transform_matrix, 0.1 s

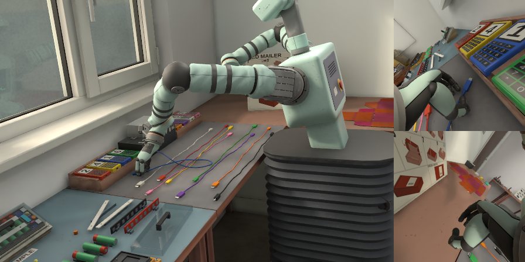R 379 -358 103, 4 -17 -98, -98 -18 -1, 9, tips 14 24 90, 15 55 92, 5 37 62. L 558 350 -2, 18 1 -98, 7 -100 0, 7, tips 15 -25 90, 15 -53 91, 6 -36 62. Base. Camera -239 1489 573, 43 -85 -30, -90 -42 -8
right matrix: 0.176 -0.984 0.037 0.379 -0.969 -0.180 -0.171 -0.358 0.175 -0.005 -0.985 0.103; gripper: 0.009; thumb: 0.014 0.024 0.090; index: 0.015 0.055 0.092; middle: 0.005 0.037 0.062
left matrix: 0.981 0.073 0.180 0.558 0.073 -0.997 0.011 0.350 0.180 0.002 -0.984 -0.002; gripper: 0.007; thumb: 0.015 -0.025 0.090; index: 0.015 -0.053 0.091; middle: 0.006 -0.036 0.062
base: 0.000 0.000 0.000

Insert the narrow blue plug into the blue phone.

right matrix: 0.177 -0.984 0.037 0.379 -0.969 -0.180 -0.172 -0.358 0.175 -0.005 -0.984 0.103; thumb: 0.015 0.024 0.090
left matrix: 0.968 0.186 0.168 0.559 0.183 -0.983 0.030 0.350 0.171 0.002 -0.985 -0.002; index: 0.014 -0.053 0.091
